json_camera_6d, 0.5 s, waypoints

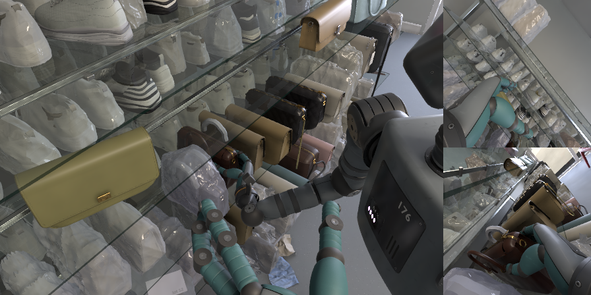R 5 37 1080, -74 -39 54, 66 -51 55, 60, tips 14 12 125, 21 86 126, 4 89 125, -13 91 122, -28 103 103. L 45 62 325, -7 -71 70, 99 0 10, 96, tips 15 12 123, 21 -106 124, 4 -106 125, -13 -107 122, -28 -104 102. Camera 866, -3 -75 -66
{"right": {"position": [0.005, 0.037, 1.080], "rotation": [-0.060, -0.768, -0.637, 0.664, -0.507, 0.549], "gripper": 0.060, "thumb": [0.014, 0.012, 0.125], "index": [0.021, 0.086, 0.126], "middle": [0.004, 0.089, 0.125], "ring": [-0.013, 0.091, 0.122], "little": [-0.028, 0.103, 0.103]}, "left": {"position": [0.045, 0.062, 0.325], "rotation": [0.072, -0.706, -0.704, 0.995, 0.000, 0.101], "gripper": 0.096, "thumb": [0.015, 0.012, 0.123], "index": [0.021, -0.106, 0.124], "middle": [0.004, -0.106, 0.125], "ring": [-0.013, -0.107, 0.122], "little": [-0.028, -0.104, 0.102]}}

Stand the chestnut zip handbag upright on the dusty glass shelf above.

{"right": {"position": [0.004, 0.031, 1.074], "rotation": [-0.009, -0.749, -0.663, 0.659, -0.503, 0.559], "gripper": 0.038, "thumb": [0.018, 0.044, 0.117], "index": [0.021, 0.064, 0.122], "middle": [0.004, 0.074, 0.124], "ring": [-0.012, 0.084, 0.121], "little": [-0.028, 0.100, 0.105]}, "left": {"position": [0.045, 0.062, 0.325], "rotation": [0.073, -0.706, -0.705, 0.995, 0.001, 0.102], "gripper": 0.096, "thumb": [0.015, 0.012, 0.123], "index": [0.021, -0.106, 0.124], "middle": [0.004, -0.106, 0.125], "ring": [-0.013, -0.107, 0.122], "little": [-0.028, -0.104, 0.102]}}
